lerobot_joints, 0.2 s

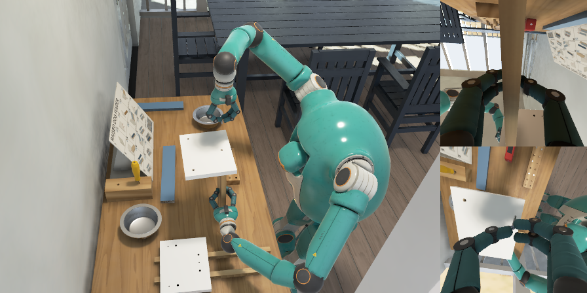R joints 133 52 -87 92 -54 95 52, 409 -66 438, -1 0 -100, -96 -28 1, 0, tips 0 -10 129, 12 8 130, -12 7 129. L joints 42 49 -57 94 -17 42 -23, 409 10 143, 2 -100 1, 100 2 -1, 11, tips 0 13 145, 12 -15 146, -12 -14 146. Torso joints 474. Base. Camera 568 958 1283, -11 -72 -68, -99 12 4
{"right_j1.pos": 133.0, "right_j2.pos": 52.2, "right_j3.pos": -86.6, "right_j4.pos": 92.2, "right_j5.pos": -53.7, "right_j6.pos": 94.9, "right_j7.pos": 51.9, "right_grip.pos": 0, "right_thumb_x.pos": 0.0, "right_thumb_y.pos": -10.1, "right_thumb_z.pos": 129.2, "right_index_x.pos": 11.5, "right_index_y.pos": 7.9, "right_index_z.pos": 130.2, "right_middle_x.pos": -11.5, "right_middle_y.pos": 7.0, "right_middle_z.pos": 129.3, "left_j1.pos": 42.5, "left_j2.pos": 49.4, "left_j3.pos": -56.7, "left_j4.pos": 94.4, "left_j5.pos": -16.8, "left_j6.pos": 41.7, "left_j7.pos": -22.6, "left_grip.pos": 9, "left_thumb_x.pos": 0.0, "left_thumb_y.pos": 13.4, "left_thumb_z.pos": 144.5, "left_index_x.pos": 11.5, "left_index_y.pos": -15.0, "left_index_z.pos": 146.3, "left_middle_x.pos": -11.5, "left_middle_y.pos": -14.4, "left_middle_z.pos": 145.9, "t1.pos": 474.4, "forward.pos": 0.0, "left.pos": 0.0, "turn_left.pos": 0.0}

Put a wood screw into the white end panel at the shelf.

{"right_j1.pos": 133.8, "right_j2.pos": 44.4, "right_j3.pos": -85.8, "right_j4.pos": 85.3, "right_j5.pos": -53.6, "right_j6.pos": 95.1, "right_j7.pos": 52.5, "right_grip.pos": 0, "right_thumb_x.pos": 0.0, "right_thumb_y.pos": -8.9, "right_thumb_z.pos": 128.1, "right_index_x.pos": 11.5, "right_index_y.pos": 5.5, "right_index_z.pos": 128.9, "right_middle_x.pos": -11.5, "right_middle_y.pos": 6.9, "right_middle_z.pos": 129.2, "left_j1.pos": 42.6, "left_j2.pos": 49.4, "left_j3.pos": -56.7, "left_j4.pos": 94.4, "left_j5.pos": -16.9, "left_j6.pos": 41.6, "left_j7.pos": -22.7, "left_grip.pos": 0, "left_thumb_x.pos": 0.0, "left_thumb_y.pos": -18.8, "left_thumb_z.pos": 125.4, "left_index_x.pos": 11.5, "left_index_y.pos": 17.9, "left_index_z.pos": 127.4, "left_middle_x.pos": -11.5, "left_middle_y.pos": 15.4, "left_middle_z.pos": 129.0, "t1.pos": 474.2, "forward.pos": 0.0, "left.pos": 0.0, "turn_left.pos": 0.0}
